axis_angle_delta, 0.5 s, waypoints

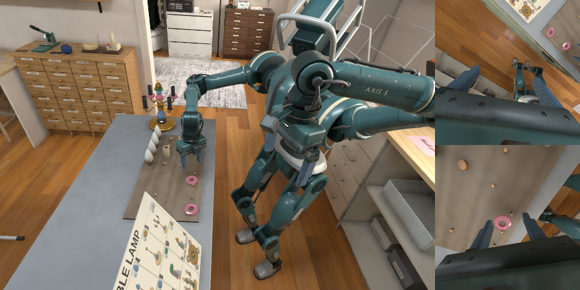R 454 -59 78, 0 0 -100, -97 -24 0, 62. L 370 348 402, 0 0 -100, 0 -100 0, 110. Base. Camera 688 653 763, -34 -71 -62, -92 40 5

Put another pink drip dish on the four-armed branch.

right position: 1.4 3.6 -1.6; rotation: 0.03 -0.04 -1.00 5.3
left position: 0.0 0.0 0.0
base: 0.0 0.0 0.0
